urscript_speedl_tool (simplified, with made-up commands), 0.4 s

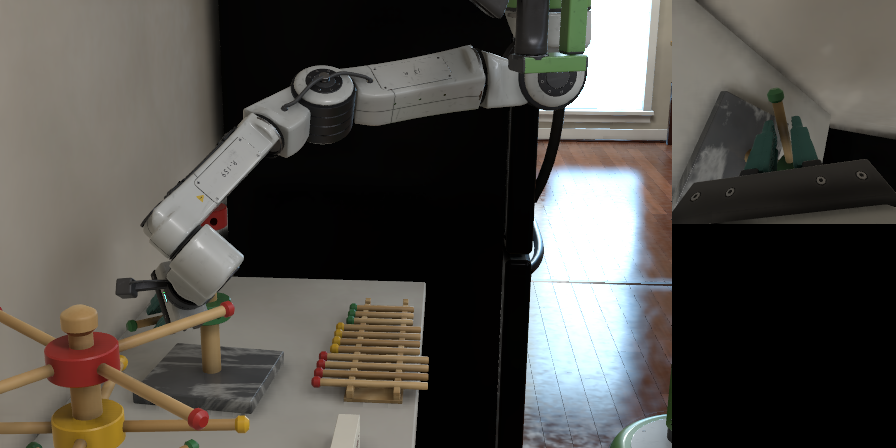R -272 541 1362, -44 61 66, -33 -79 52, 22. Base. Camera 671, 0 28 96, 100 1 0

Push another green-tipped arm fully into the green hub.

speedl(in_tool([-0.001, -0.001, -0.034, 0.00, 0.00, 0.00]), a=5)
rq_move(196)
set_base([0.000, 0.000, 0.000])
